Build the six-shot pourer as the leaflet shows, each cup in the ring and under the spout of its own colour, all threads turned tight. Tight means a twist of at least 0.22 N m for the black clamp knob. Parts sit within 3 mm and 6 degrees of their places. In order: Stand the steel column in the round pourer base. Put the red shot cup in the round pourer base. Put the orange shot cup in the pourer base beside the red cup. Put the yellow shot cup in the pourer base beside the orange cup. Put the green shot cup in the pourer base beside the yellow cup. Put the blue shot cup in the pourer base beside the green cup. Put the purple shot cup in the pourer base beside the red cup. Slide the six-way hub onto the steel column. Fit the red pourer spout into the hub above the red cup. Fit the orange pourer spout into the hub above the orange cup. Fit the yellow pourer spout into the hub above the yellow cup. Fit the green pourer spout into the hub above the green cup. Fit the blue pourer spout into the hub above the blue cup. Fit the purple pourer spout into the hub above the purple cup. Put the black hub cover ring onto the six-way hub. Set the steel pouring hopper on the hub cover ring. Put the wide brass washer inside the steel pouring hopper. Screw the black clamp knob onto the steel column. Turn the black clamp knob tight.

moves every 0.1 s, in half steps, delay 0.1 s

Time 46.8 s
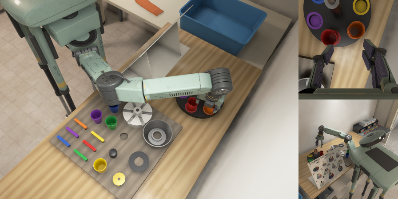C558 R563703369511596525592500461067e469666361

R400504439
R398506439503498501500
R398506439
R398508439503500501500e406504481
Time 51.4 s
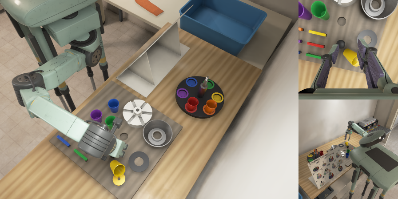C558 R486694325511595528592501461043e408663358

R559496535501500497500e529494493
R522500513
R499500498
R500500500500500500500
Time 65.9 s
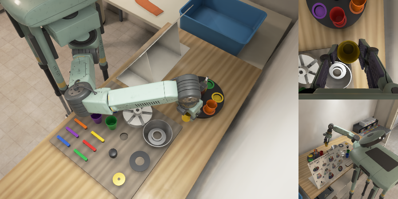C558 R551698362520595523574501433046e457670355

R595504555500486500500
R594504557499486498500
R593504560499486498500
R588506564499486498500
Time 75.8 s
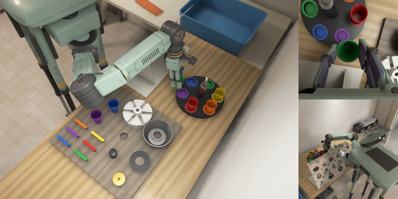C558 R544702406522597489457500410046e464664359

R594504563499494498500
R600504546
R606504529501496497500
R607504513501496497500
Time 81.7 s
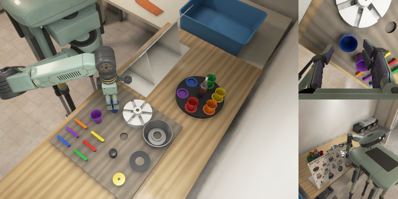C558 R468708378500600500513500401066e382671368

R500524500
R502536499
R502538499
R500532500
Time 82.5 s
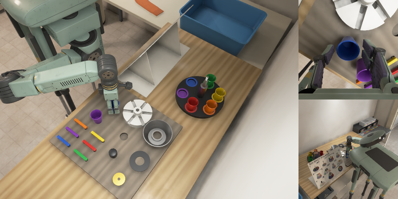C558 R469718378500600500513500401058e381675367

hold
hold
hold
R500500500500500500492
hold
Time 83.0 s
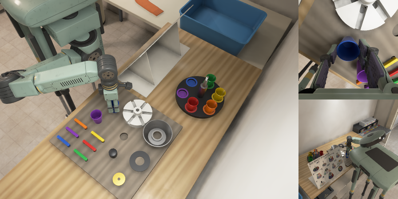C558 R468718378500600500513500401046e381676367

hold
R500488500
R502472499
R509448501
R522430502500498500500
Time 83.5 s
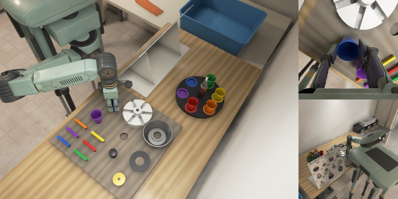C558 R470711378500600500513500401046e382673367

R549428504500496500500
R576438506500494500500
R596466509500494500500
R605488510499494498500
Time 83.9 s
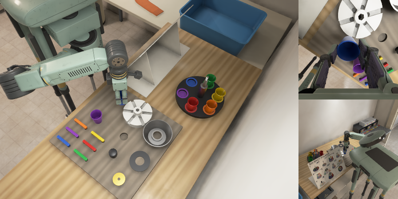C558 R483700379499600500516500401046e398662363

R609500514499494498500e612480468
R608504522499496498500e618498466
R608508532499496498500e619500474
R603508541499496498500e620514478
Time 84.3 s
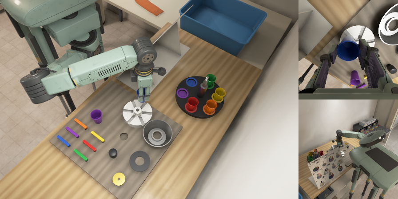C558 R506700384499600500519500402046e422659357

R599506549499494498500e618512487
R597508554499494498500
R595506559499494498500e611504509
R591506565e614520510
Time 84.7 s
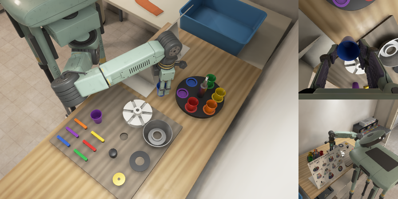C558 R528701396499600500524500403046e447659357

R591508565501496497500e611516520
R591508565499494498500
R591506567499494498500
R589506566499494498500
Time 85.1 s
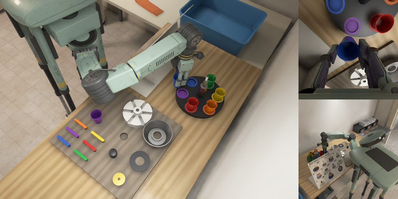C558 R547703410499600500527500404046e469660364

R584508559
R575506552501496497500
R555504540
R534504525
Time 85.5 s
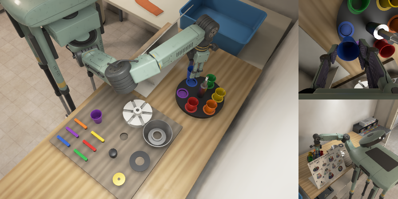C558 R560704420499600500529500404046e484661373

R517504510499500498500
hold
hold
hold
R500510500
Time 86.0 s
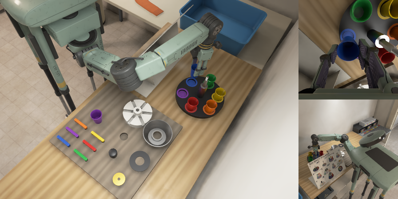C558 R561704421500600500529500404046e486661374

R498522501
R497542499
R499556498
R501554497
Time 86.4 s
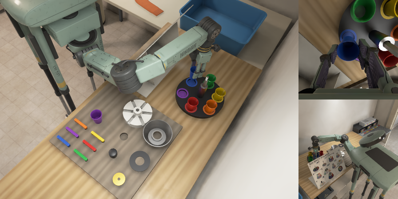C558 R561712420500600500529500404046e486664373

R500544500
R498528501
R500518500500500500514
R500510500
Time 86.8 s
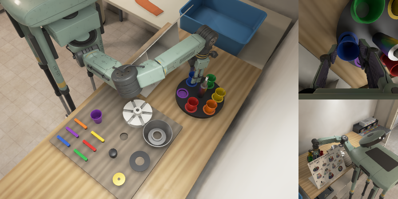C558 R561719420500600500529500404046e486667371

R501508502
hold
hold
hold
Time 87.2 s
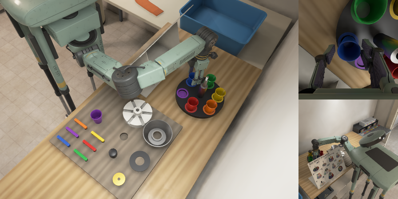C558 R561720421500600500529500404060e487668371

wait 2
R500486500
R499470498
R496444495500502500500
R488426487500506500506
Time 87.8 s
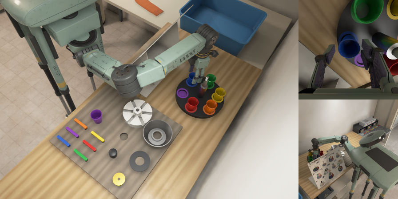C558 R561711420500600500528500404060e486665372

R468422470500514500500
R448436450500520500500
R432456432500522500500
R425478426500520500500
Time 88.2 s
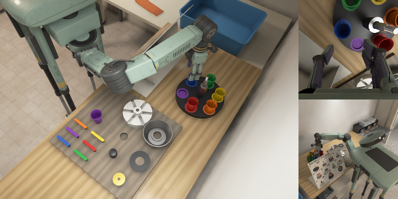C558 R551700411501600500517500401066e474658368

R422496424501520502500
R419504421501522502500
R418510419501522502500
R419512421501522502500
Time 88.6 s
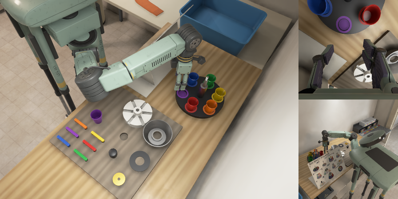C558 R535700395501600500502500400066e454658359

R418512425499522503500
R415510428499522503500e404520480
R411512434501520502500e399522484
R405512439501522502500e393522491
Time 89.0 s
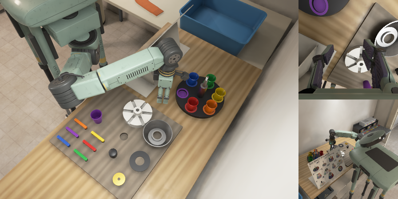C558 R517702380501600500486500401066e433662355

R400512450498522501500
R395512458499522503500
R396510471501520502500
R394510478501520502500
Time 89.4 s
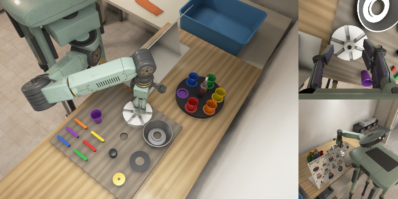C558 R496704371501600500471500404066e410666356

R387512481501522502500
R390510484501522502500
R388510484501522502500e385502568
R390510484501520502500e389500577
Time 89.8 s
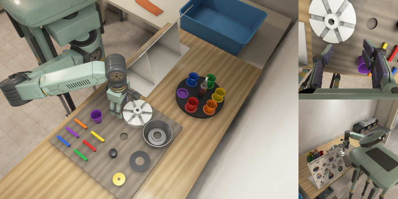C558 R473707367501600500456500410066e386671366

R397510485501520502500e402496582
R409510487501516502500e418496580
R434506490501510502500e446500558
R459504495
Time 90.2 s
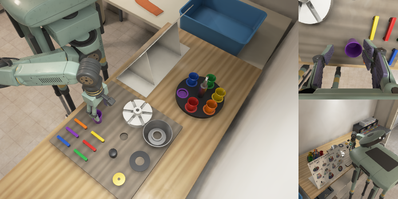C558 R454708365501600500446500416066e368671382

R481502497
hold
hold
R500500500
R500502500
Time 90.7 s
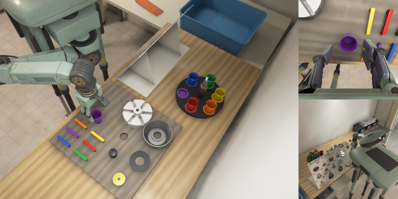C558 R451709364500600500446500416066e367672383

R500510500
R500522500
R500534500
R500538500
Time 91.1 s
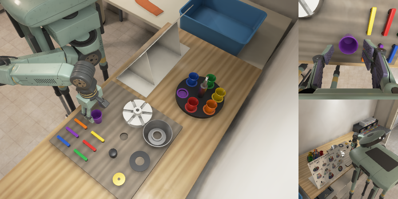C558 R451714364500600500446500416066e366674383

R501532502
R500522500500502500474
R500512500
R500506500
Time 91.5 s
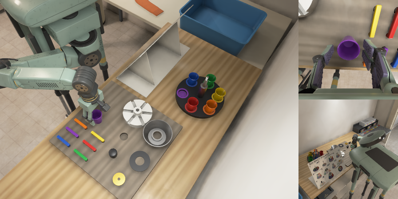C558 R451718364500600501445500416066e365676382

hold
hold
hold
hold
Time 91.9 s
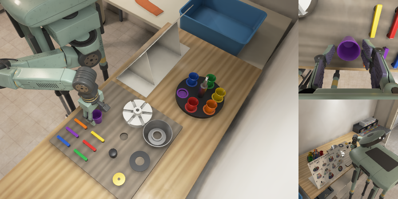C558 R451718364500600500445500416055e365676382

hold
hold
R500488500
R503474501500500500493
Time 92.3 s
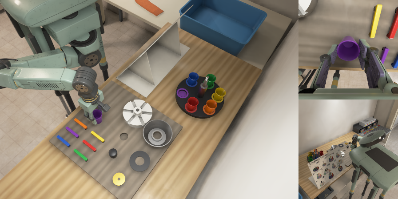C558 R451716364500600500445500416046e365676383

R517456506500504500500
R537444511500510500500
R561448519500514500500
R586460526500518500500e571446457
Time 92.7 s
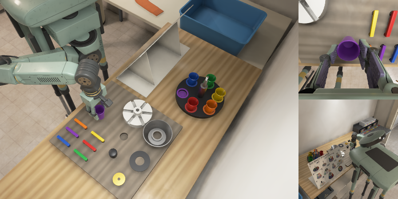C558 R459707367500600500440500420047e372666380

R598478530500520500500e590480429
R601488531499520498500e596494427
R603496532499520498500e600482443
R603498530499522498500e601482451
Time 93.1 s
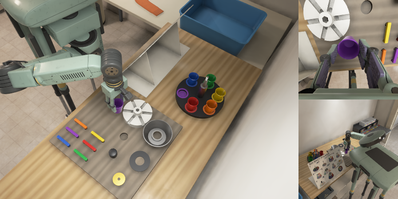C558 R479704373499600500429499429046e392661367

R604500534499522498500e610498447
R604502534499520498500e613502455
R600502535499520498500e611502466
R597500539499520498500e611500477
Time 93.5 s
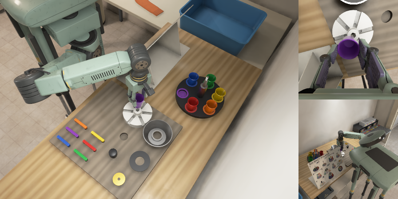C558 R501704380499600500419499441046e416660358

R599500542501520497500e615506482
R599500542499520498500e617508490
R596500546499520498500e608500502
R595502548499520498500e608508506
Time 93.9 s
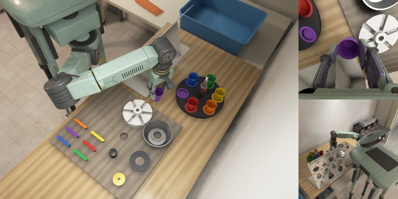C558 R522704389499600500412499453046e440661356

R595500548499520498500e605508514
R595502548501520497500e598498525
R587500545499518498500e586488532
R574500539499516498500e578502527
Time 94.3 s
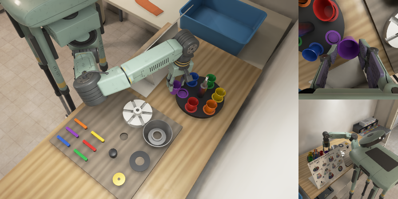C558 R541704399499600500406499466046e462660361

R556500527e561518517
R535502516501504497500e540522508
R516500507
hold
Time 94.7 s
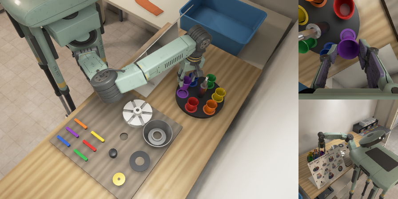C558 R549704404500600500404500471046e471663363

hold
hold
R498510501497500497500
R498520501496500495500
R498538501495500493500
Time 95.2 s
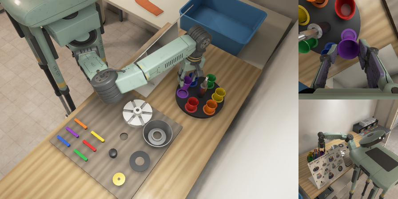C558 R549705404501600499404501471046e470664363

R498550501496500495500
R498548501
R500536500
R499526498
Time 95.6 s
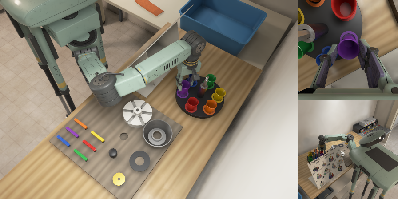C558 R549714404504600496404503471046e469667361

R499518498500500500514
R500512500
hold
hold
